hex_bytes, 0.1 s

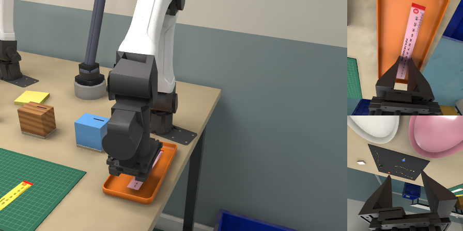R -664 390 859, -23 90 -37, 96 27 4, 75. L -38 479 604, 2 100 8, 96 0 -27, 25. Camera 503, 3 49 87, 100 -6 0

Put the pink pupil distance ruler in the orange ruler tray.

8008008008008008000007FD80080D80180B802AF8
